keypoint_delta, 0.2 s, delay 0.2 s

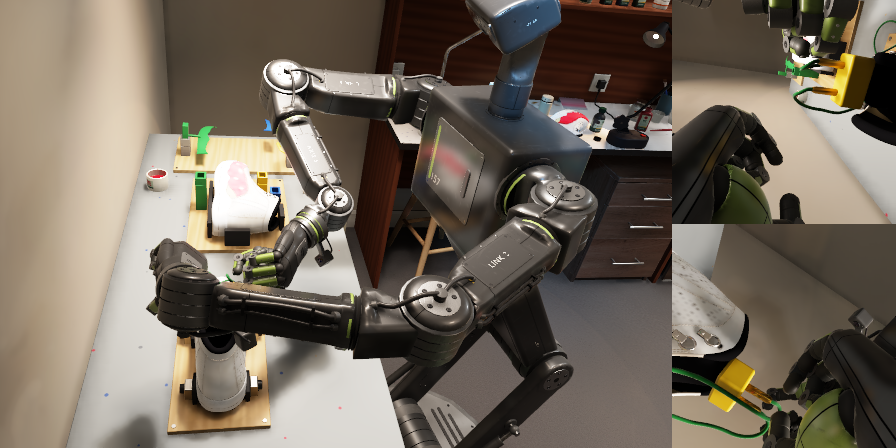R -107 603 708, -96 19 -22, 24 9 -97, 8, tips 18 31 107, 18 63 108, 6 43 74, -10 41 65, -21 39 59. L -205 597 663, -59 74 31, -24 21 -95, 15, tips 17 -26 107, 17 -69 108, 6 -43 74, -10 -40 66, -22 -39 59. Base. Camera 1657, 6 56 83, 99 -11 0

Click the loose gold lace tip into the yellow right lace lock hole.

R526480517499499504501499495t500500500i500501500m500500500r500500500l500500500 L503493496497501490502497509t500507499i499494500m500500500r500500500l500500499 B500500500
